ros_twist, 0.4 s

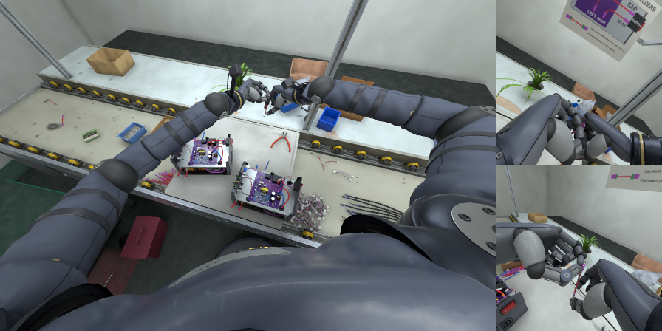R 601 -207 283, 11 47 -88, 99 0 12, 8, tips 15 31 124, 15 64 126, 6 44 74, -10 40 66, -22 39 60. L 600 -206 351, -6 -92 -38, -100 6 0, 0, tips 17 -36 107, 19 -53 108, 7 -44 68, -10 -41 60, -21 -40 54. Base. Head -13 60. Camera 116 -16 730, 49 -11 -86, -23 -97 0

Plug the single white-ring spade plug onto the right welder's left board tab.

right_twist: {linear: {x: 0.001, y: 0.005, z: -0.003}, angular: {x: 0.00, y: 0.00, z: 0.00}}
right_gripper: {position: 0.008}
right_thumb: {thumb_x: 0.000, thumb_y: 0.000, thumb_z: 0.000}
right_index: {index_x: 0.000, index_y: 0.000, index_z: 0.000}
right_middle: {middle_x: 0.000, middle_y: 0.000, middle_z: 0.000}
right_ring: {ring_x: 0.000, ring_y: 0.000, ring_z: 0.000}
right_little: {little_x: 0.000, little_y: 0.000, little_z: 0.000}
left_twist: {linear: {x: 0.001, y: 0.000, z: -0.001}, angular: {x: 0.00, y: 0.00, z: 0.00}}
left_gripper: {position: 0.000}
left_thumb: {thumb_x: 0.000, thumb_y: 0.000, thumb_z: 0.000}
left_index: {index_x: 0.000, index_y: 0.000, index_z: 0.000}
left_middle: {middle_x: 0.000, middle_y: 0.000, middle_z: 0.000}
left_ring: {ring_x: 0.000, ring_y: 0.000, ring_z: 0.000}
left_little: {little_x: 0.000, little_y: 0.000, little_z: 0.000}
cmd_vel: {linear: {x: 0.000, y: 0.000}, angular: {z: 0.000}}
head: {pan: 0.00, tilt: 0.00}
